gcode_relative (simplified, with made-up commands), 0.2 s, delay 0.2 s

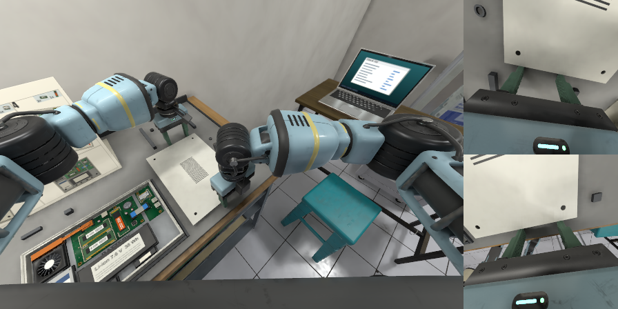R 419 -11 29, -2 -1 -100, 66 -75 -1, 64. L 664 203 31, 2 2 -100, -66 75 1, 65. Base. Head -1 50. Camera 202 -1 475, 64 -1 -77, -2 -100 0

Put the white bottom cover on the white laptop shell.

T1 G91 G1 X1.2 Y0.3 Z6.6
T2 G91 G1 X0.1 Y0.1 Z6.7 A0.0 B0.0 C0.0 S64.5
